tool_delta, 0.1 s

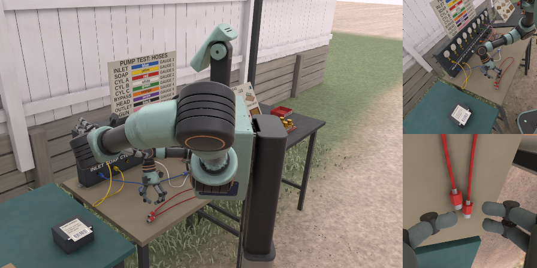R -184 918 1246, 15 92 -35, 84 -31 -45, 28, tips 0 -23 129, 12 22 130, -12 22 131. L -238 428 883, -2 34 94, 91 40 -12, 126, tips 0 102 126, 12 -103 129, -12 -103 129. Base. Camera 981, 1 42 91, 100 -3 0

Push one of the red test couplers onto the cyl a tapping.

R500499500500500500501t500500501i500500500 L500499500500500500500t500500500i500500500m500500500 B500500500
